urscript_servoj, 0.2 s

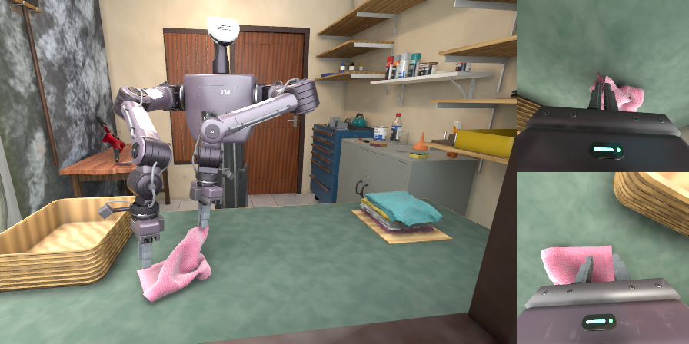R joints 88 2 -122 47 -65 13 9, 619 -92 45, 7 -8 -99, -76 -65 0, 36. L joints 92 21 -109 96 -63 -6 122, 485 27 89, 13 -11 -99, 67 74 0, 5. Torso joints 759. Base. Camera 1198 261 453, -96 -9 -27, -9 100 0
servoj([1.5324, 0.0337, -2.1306, 0.8230, -1.1260, 0.2310, 0.1655]) # right
rq_move(172) # right
servoj([1.6039, 0.3657, -1.9075, 1.6678, -1.1003, -0.0998, 2.1293]) # left
rq_move(243) # left
set_torso([0.759])
set_base([0.000, 0.000, 0.0000])

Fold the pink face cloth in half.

servoj([1.4877, 0.0027, -2.1500, 0.7563, -1.1037, 0.2357, 0.1486]) # right
rq_move(239) # left
set_base([0.000, 0.000, 0.0001])
